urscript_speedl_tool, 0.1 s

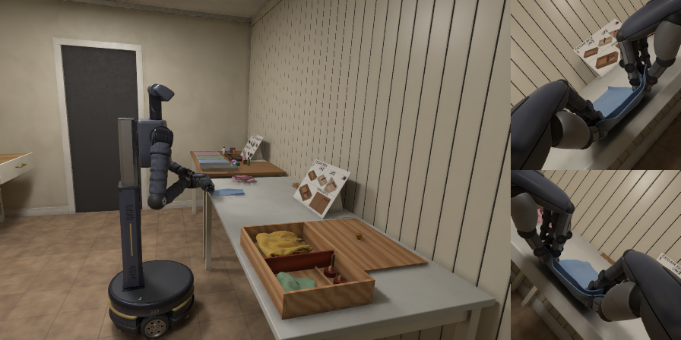R -282 568 1963, 44 79 43, 56 -62 55, 0, tips 16 39 125, 22 52 126, 4 50 126, -12 47 122, -28 49 109. L -310 570 2059, 60 79 -13, -77 61 16, 0, tips 16 -39 126, 22 -53 127, 5 -52 126, -13 -47 121, -28 -49 110. Base. Camera 605, 1 21 98, 100 -4 0

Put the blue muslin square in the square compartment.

speedl(in_tool([-0.018, 0.050, -0.025, 0.09, 0.03, 0.01]), a=5) # right
rq_move(255) # right
set_thumb([0.000, 0.000, 0.000]) # right
set_index([0.000, 0.000, 0.000]) # right
set_middle([0.000, 0.000, 0.000]) # right
set_ring([0.000, 0.000, 0.000]) # right
set_little([0.000, 0.000, 0.000]) # right
speedl(in_tool([-0.016, -0.057, -0.018, -0.13, 0.06, 0.07]), a=5) # left
rq_move(255) # left
set_thumb([0.000, 0.000, 0.000]) # left
set_index([0.000, 0.000, 0.000]) # left
set_middle([0.000, 0.000, 0.000]) # left
set_ring([0.000, 0.000, 0.000]) # left
set_little([0.000, 0.000, 0.000]) # left
set_base([0.000, 0.000, 0.00])
